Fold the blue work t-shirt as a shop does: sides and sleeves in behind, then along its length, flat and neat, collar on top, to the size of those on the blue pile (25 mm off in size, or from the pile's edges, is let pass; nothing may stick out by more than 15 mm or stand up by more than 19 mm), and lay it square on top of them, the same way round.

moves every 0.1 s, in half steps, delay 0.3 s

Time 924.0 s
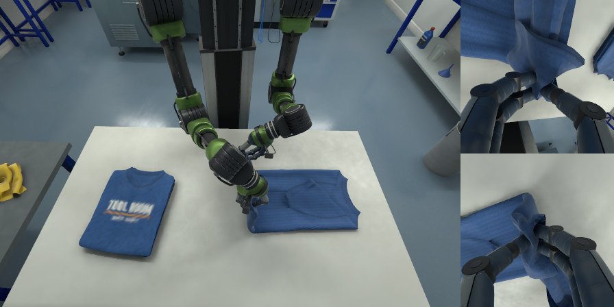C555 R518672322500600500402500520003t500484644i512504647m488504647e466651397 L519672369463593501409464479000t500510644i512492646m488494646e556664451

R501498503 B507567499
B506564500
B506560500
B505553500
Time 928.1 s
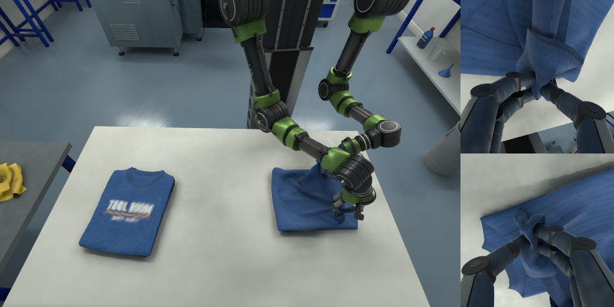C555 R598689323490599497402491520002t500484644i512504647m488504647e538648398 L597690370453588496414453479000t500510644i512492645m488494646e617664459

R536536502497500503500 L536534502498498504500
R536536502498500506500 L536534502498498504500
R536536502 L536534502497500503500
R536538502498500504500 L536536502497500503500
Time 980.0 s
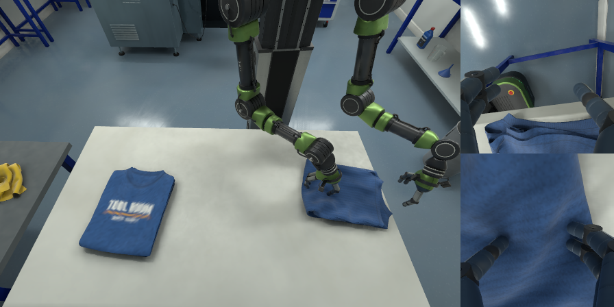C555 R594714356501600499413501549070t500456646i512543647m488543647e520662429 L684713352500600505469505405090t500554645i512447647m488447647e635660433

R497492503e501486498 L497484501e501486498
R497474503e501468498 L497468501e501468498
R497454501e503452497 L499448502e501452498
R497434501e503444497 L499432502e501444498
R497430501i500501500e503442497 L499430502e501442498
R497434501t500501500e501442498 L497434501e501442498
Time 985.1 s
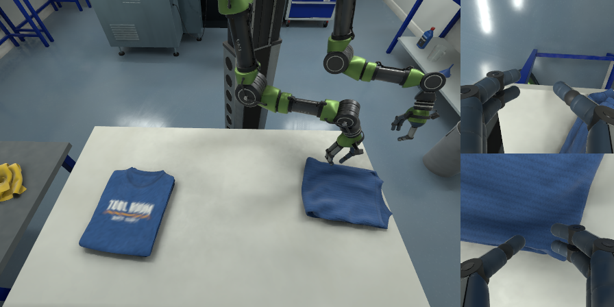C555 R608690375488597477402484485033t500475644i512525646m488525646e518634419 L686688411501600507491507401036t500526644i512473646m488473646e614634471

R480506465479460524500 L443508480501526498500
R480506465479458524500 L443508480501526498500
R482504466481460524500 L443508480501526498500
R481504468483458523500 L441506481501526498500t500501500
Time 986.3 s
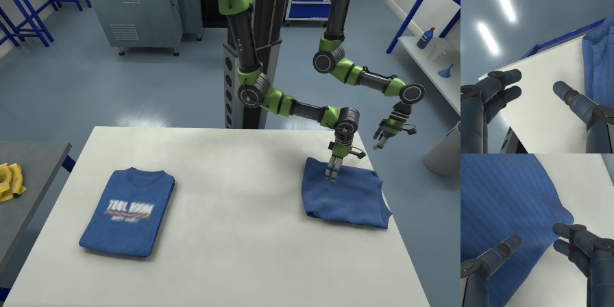C555 R601692358484577438442442443038t500472646i512527647m488527647e521634418 L661692401506600508451510414038t500528646i512473646m488473647e605635473

R485506474496456524500 L442508488500526500500
R485506474499458523500 L441508490500526500500
R484506476499458523500 L443508491500526500500
R484506476499456523500 L443508491500526500500
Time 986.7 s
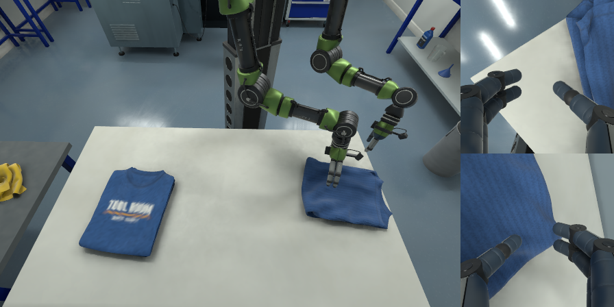C555 R599693353490572431465433435038t500472646i512527647m488527647e521633417 L652693399508599508439511421038t500528646i512473646m488473647e603636474

R486506477500456524500 L442508492500526500500
R485508478503456523500 L442508492498528499500
R485508478504456521500 L441508494498528499500
R485508480506458522500 L441508494500528500500
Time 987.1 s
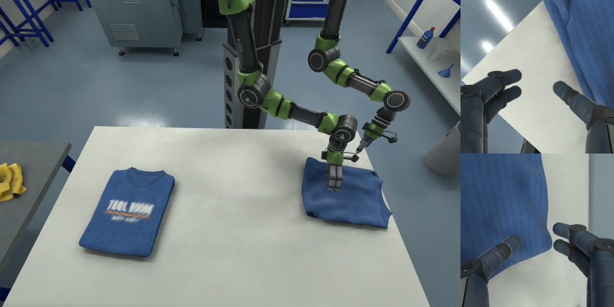C555 R597694349497571429490429430038t500472646i512527647m488527647e521633416 L644695397509599507429511431038t500528646i512473646m488473647e601636476

R485508480508458523500 L441506494500526500500
R485508480508458523500 L442506492500526500500
R484508482510458522500 L441508494500526500500
R483508484510458522500 L441508494500526500500
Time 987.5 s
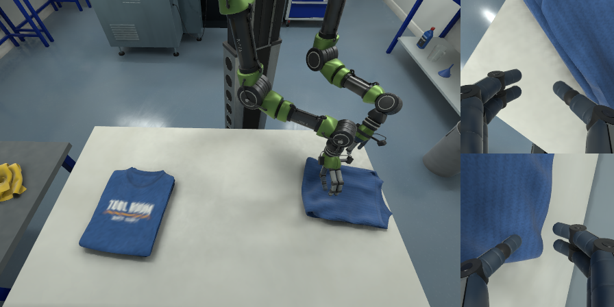C555 R595696345505572431515431429038t500472646i512527647m488527647e521633415 L635696396510599505419511442038t500528646i512473646m488473647e599636478

R483508484513458521500 L441508494499526502500
R483508484513458521500 L443508495499526502500
R482508486515458520500 L441508494499528502500
R482508486517458521500 L441508494500528500500
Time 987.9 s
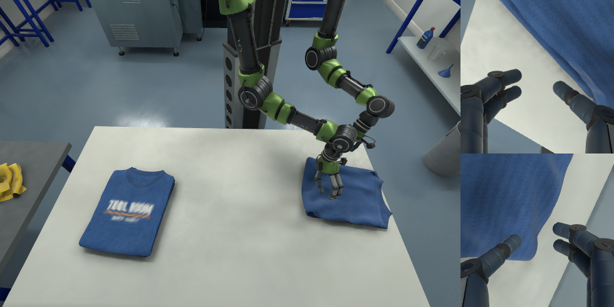C555 R593697343512576436539438432038t500472646i512527647m488527647e522633413 L626697394511599503412512454038t500528646i512473646m488473647e598636479

R481508488518460519500 L441508494500526500500
R480508487520460519500 L443508495499526502500
R481508489520460519500 L443508495499526502500
R479508489523460518500 L442506492497526501500
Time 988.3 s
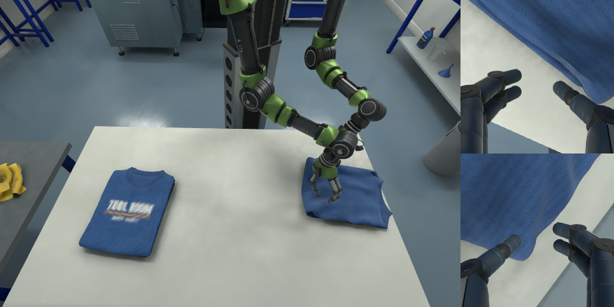C555 R591699340516582446560448439038t500472646i512527647m488527647e523632410 L617699393511599502406511467038t500528646i512473646m488473647e597636479

R478508490523460518500 L442506492497526501500
R478506490523462517500 L443506491499526502500
R477506492525462517500 L443508491499528502500
R477504492526464516500 L443508491499526502500
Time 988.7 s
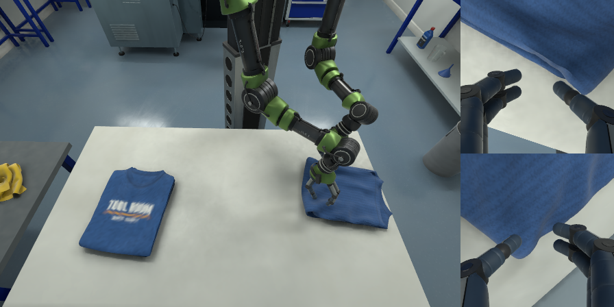C555 R588701338518589459577461450038t500472646i512527647m488527647e525631407 L609700392511599500403511480038t500528646i512473646m488473647e597636479

R477504492527464514500 L443508491499526502500
R479504493527468514500 L448506490499524502500
R478504495525470513500 L450506489499522502500
R481502494521474511500 L457504488499520502500
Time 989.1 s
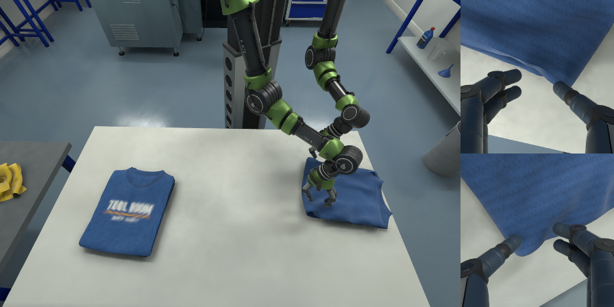C555 R585702337517595475589475462038t500472646i512527647m488527647e528629402 L600701390511599498401510495038t500528646i512473646m488473647e597636478

R484502497520478509500 L464504489499518502500
R486500498517482507500 L470502489499514502500
R489498500513486506500 L476502490499512502500
R492498499509490504500 L482502490
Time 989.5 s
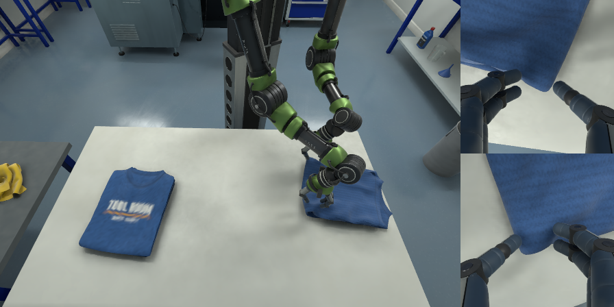C555 R582703336513599491596485475038t500472646i512527647m488527647e531626397 L592703389510599496401510507038t500528646i512473646m488473647e597636475

R496498500507494503500 L487500490500506500500
hold
R497498501502498501500
hold
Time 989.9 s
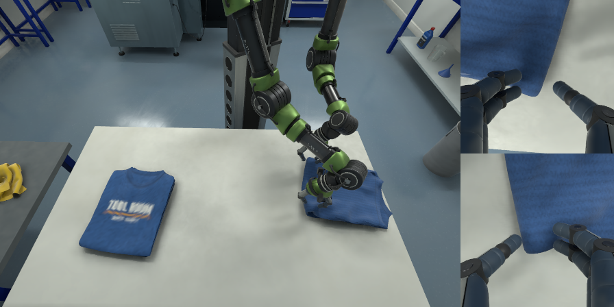C555 R580703336510599500598490483038t500472646i512527647m488527647e533624393 L588703386509600495401509514038t500528646i512473646m488473647e597636473

hold
hold
hold
hold
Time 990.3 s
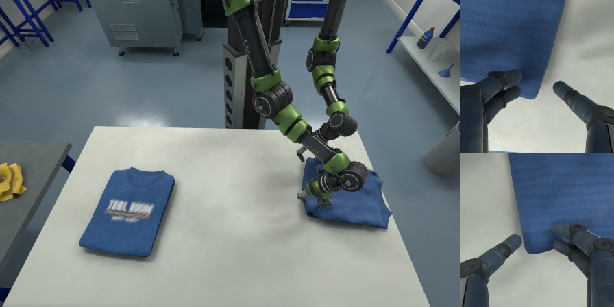C555 R579703336509600502598491484038t500472646i512527647m488527647e534623392 L587703386509600495402509515038t500528646i512473646m488473647e597636471

L500500500
R501498503
R503498503
hold
L501498503
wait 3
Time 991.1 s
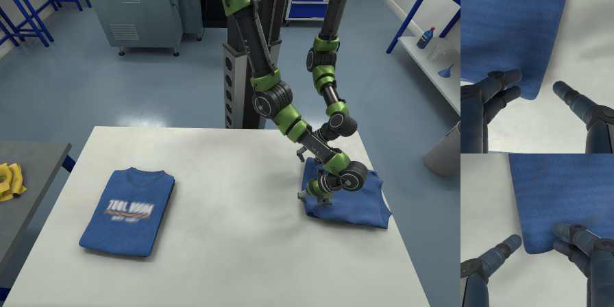C555 R580703336509600502598491484038t500472646i512527647m488527647e534623392 L587703385509600495402509515038t500528646i512473646m488473647e597636471

R497502501i500499500m500499500 L499502502i500501500
R496504500 L497504501
R492510499 L497510501
R490514498 L497516501
R487520499 L497522503
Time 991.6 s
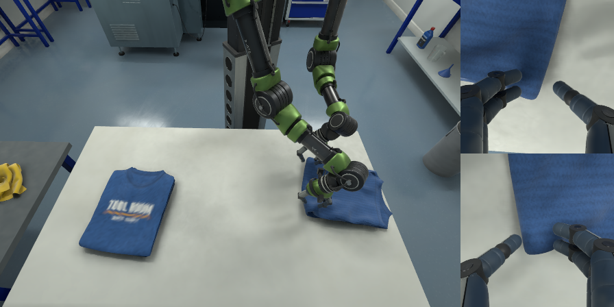C555 R580703336509600502598491484038t500472646i512527647m488527647e534623392 L587703386509600495402509515038t500528646i512473646m488473647e597636471

R487524499 L497526503
R489526500 L497528503
R494528499 L497530501
R497530501 L499530502
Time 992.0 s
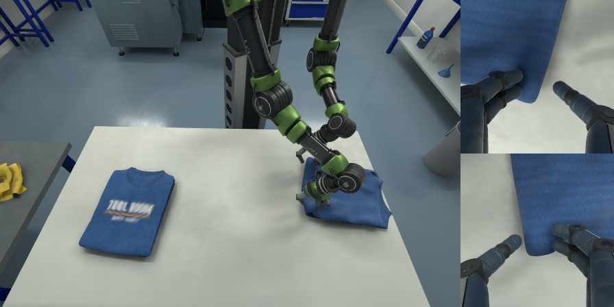C555 R578706336509600502598491484037t500472646i512526647m488526647e534623392 L587706386509600495402509515037t500528646i512474646m488473647e597636471

R499530502 L499530502
R499528502 L499528502
R499524502 L499524502
R499518502 L499518502
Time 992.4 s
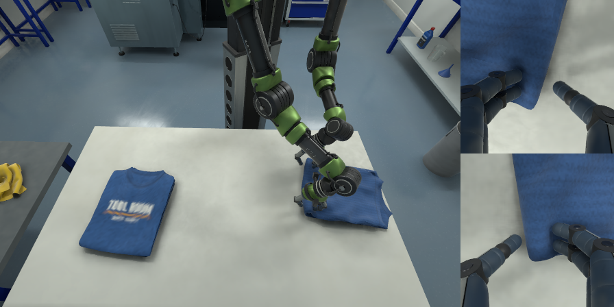C555 R577710335509600502598491484037t500472646i512526647m488526647e534622391 L587711386509600496402509515037t500528646i512474646m488473647e597635470

R499514502 L499514502m500501500
hold
Ri500501500m500501500 Li500499501
hold
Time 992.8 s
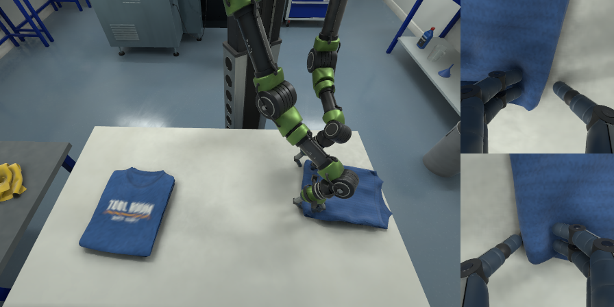C555 R578714335509600502598491484037t500472646i512526647m488526646e536621389 L587714385509600495402509515037t500528646i512474646m488473647e597635469

Rm500501501
hold
R497504503
Ri500502501
Lm500500501
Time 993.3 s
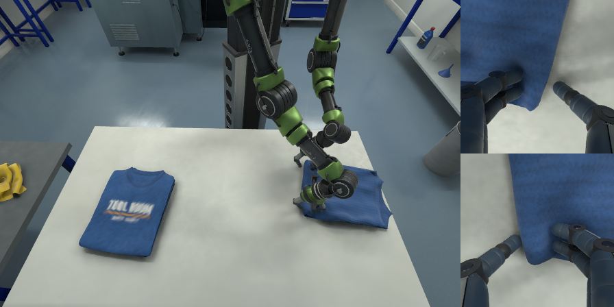C555 R578714335510599502598490484037t500472646i512526646m488526646e536620389 L587714385509599495402510515037t500528646i512474647m488474646e597635469

Rm500502502
R497504503501500498500 L498508504499500497500
R497506503501500494500 L498508504498500495500
R497506503499500491500m500502501 L498508504499500493500
R497506503499500491500 L498508504499500493500i500498501
Lt500499500
L501508503
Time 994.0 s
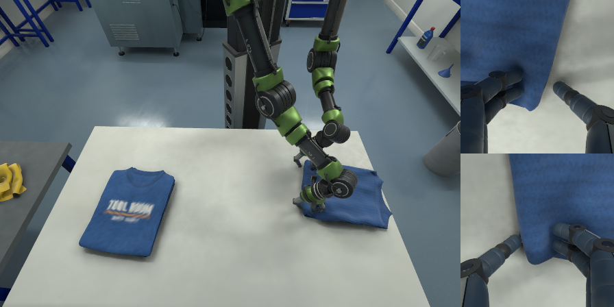C555 R578714335511599501598489484037t500472646i512526647m488526647e535621389 L587714385511599495402512515037t500528646i512474647m488473646e596635469

L501508503501500498500i500499500
hold
hold
Lm500502500
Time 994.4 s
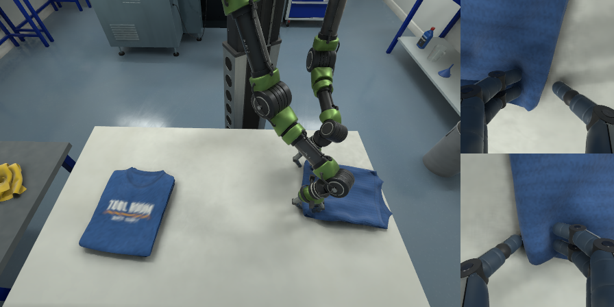C555 R577714335515599501598485484037t500472646i512527647m488527647e533623391 L586714385514599494402515515037t500527645i512473647m488473647e596635470

Rt500504500i500496500m500496500 Lt500496500i500504500m500505500
Rt500505500i500495500m500494500 Li500505500m500506500
R499506502499500497500t500505500i500495500 L503508503499500497500t500496500i500506500
Rt500505500i500494500m500494500 Lt500496501i500506500m500506500
R496506505500502496500t500505500i500494500m500494500 L498508504500500496500t500496501i500506500
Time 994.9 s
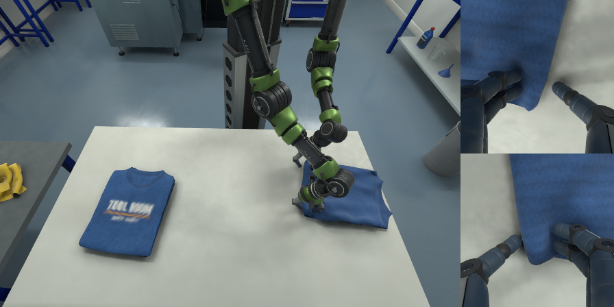C555 R577714335515599501598485484036t500473646i512526647m488526647e533623391 L586714385514599494402515515037t500527645i512473647m488473647e596635469

R494506504500502496500t500505500i500494500 L498508504500500496500t500496501i500506500m500505500
R494506504501500494500t500505500i500494500m500494500 L498508504501500494500t500495500i500506500m500506500
R495506502501500494500t500505500i500493500m500499500 L500508504499500493500t500494500i500507499
R495506502499500493500t500506500i500493499m500499499 L498508504499500491500t500494500i500507499m500506500
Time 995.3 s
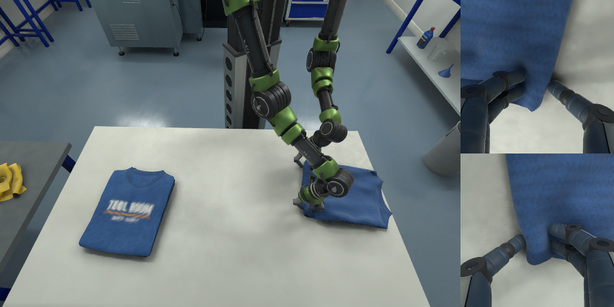C555 R578714335517599500597483485026t500479646i512522647m488522647e532623392 L587714385516599494403517515027t500522646i512478647m488477647e596635470

R497506503499500493500t500506500i500492499 L498508504499500491500t500495500i500507499m500506500
R497506503499500493500t500506500i500497499 L498508504499498491500t500494499i500507499m500501499
R497506503499500493500t500506500m500499500 L498508504499498493500t500494499i500507499m500501499
R497504503499500493500t500506500i500498499 L498508504499500493500t500494500i500502499
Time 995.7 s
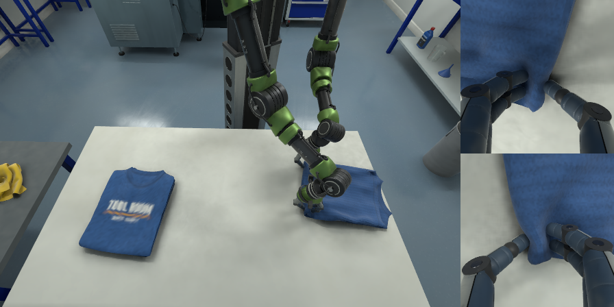C555 R578714335521598500597479484020t500483646i512519648m488522647e530625393 L587714385520598493403521515018t500516646i512481647m488479647e596635470

R497504503t500506500 L500506504500500496500m500501500
Rt500506500 Lt500499499i500505498
Rt500507499 Lt500496498i500509498m500505499
Rt500504498i500495498m500496499 Lt500493496i500511497m500508498
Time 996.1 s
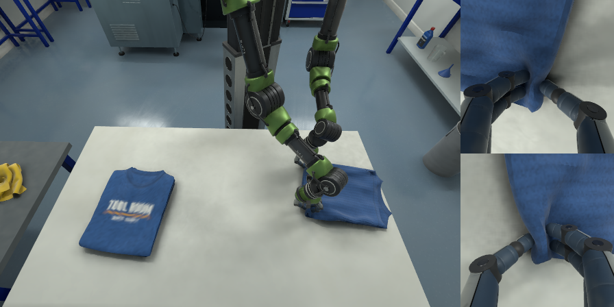C555 R577715335525597499596475484014t500489646i512518648m488522647e528626395 L587715385524597493404525514013t500511646i512483648m488479647e595635471

Rt500507496i500491497m500493498
Rt500509495i500490497m500491498
hold
Lt500497499
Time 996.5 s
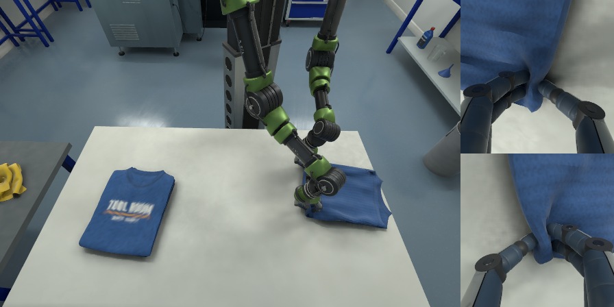C555 R577715335526596499595474485011t500493647i512519648m488523647e527627395 L587715385526596493405526514010t500509645i512484647m488480646e595636471

hold
Rt500507497
Rt500509496i500490497m500492498 Lt500495498i500510497m500507498
Rt500515492i500486495m500487496 Lt500490495i500514495m500511496
Rt500516491i500485494m500486495 Lt500489494i500515494m500512496
L498504504
Ri500485495
R497500503 L498502504
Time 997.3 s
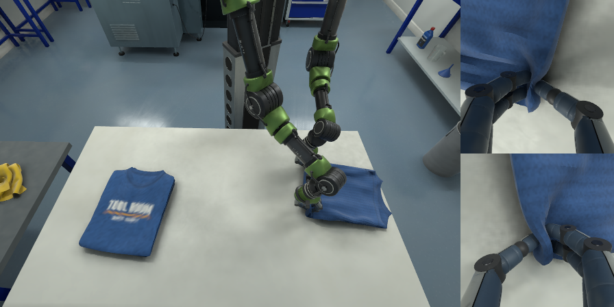C555 R578715335527596499595473485005t500496644i512516647m488519646e527627395 L587715385526596492405527514003t500504642i512486647m488483646e595636471

hold
R497496503501500498500 L498498504501500498500
R497492503500500496500 L498494504500500496500
R497486503499502493500 L498486504499500493500
R499478502499502491500 L499480502498500490500
R499472502499502487500m500488496 L499472502497500486500
R502464501498500484500 L502466501498500484500
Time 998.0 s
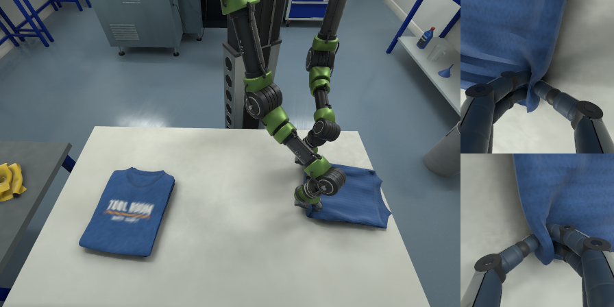C555 R577714335528596499595473485004t500496644i512516647m488519646e526627396 L587714385526596493405527514002t500504642i512486646m488483646e595636471

R502460501497500481500 L504460502497498481500
R504454502495500481500 L504456502497498481500
R504452502495500481500 L504452502497498481500
R504452502497500481500 L504452502497500481500
